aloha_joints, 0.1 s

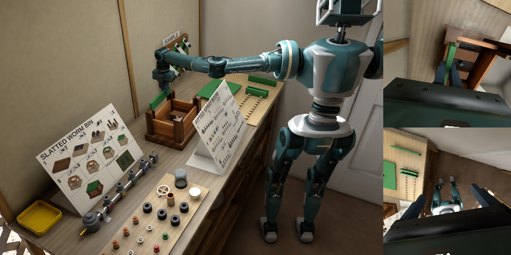R joints 143 25 -112 89 -43 96 -124, 404 -103 1332, 0 0 -100, 0 -100 0, 110. L joints 91 106 -91 50 -91 90 -79, 140 791 1056, 0 0 -100, -41 -91 0, 11. Torso joints 491. Base. Camera -1241 632 1835, 80 1 -59, 1 -100 -1
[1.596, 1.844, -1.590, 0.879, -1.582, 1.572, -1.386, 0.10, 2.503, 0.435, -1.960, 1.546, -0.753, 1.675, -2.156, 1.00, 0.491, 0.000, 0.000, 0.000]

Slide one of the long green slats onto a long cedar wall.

[1.597, 1.842, -1.658, 0.877, -1.541, 1.521, -1.387, 0.00, 2.503, 0.435, -1.960, 1.546, -0.753, 1.675, -2.156, 1.00, 0.491, 0.000, 0.000, 0.000]
